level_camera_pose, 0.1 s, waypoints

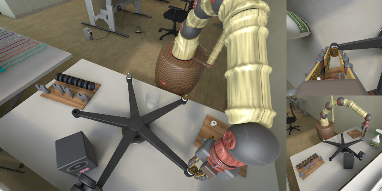R 220 517 86, 0 100 1, -68 0 74, 25. Base. Camera 679, 4 78 63, 100 -6 0
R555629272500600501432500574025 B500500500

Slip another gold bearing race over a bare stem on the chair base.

R555632272500600500433499574000 B501500500
